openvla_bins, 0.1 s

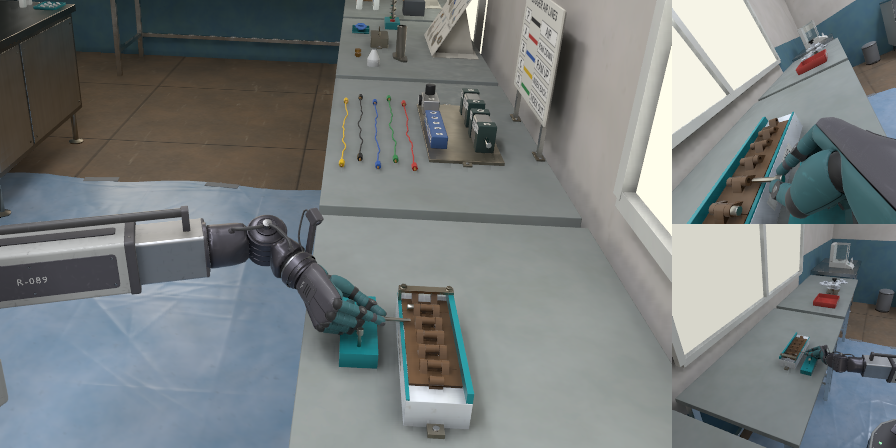R 66 146 1167, 91 38 16, -5 48 -88, 0, tips 15 40 122, 16 60 122, 7 33 71, -8 29 64, -17 30 57. Base. Camera 1583, 4 -90 -44

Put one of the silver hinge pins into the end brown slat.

128 128 128 128 128 128 0 128 128 128 128 128 128 128 128 128 128 128 129 128 128 128 128 128 128
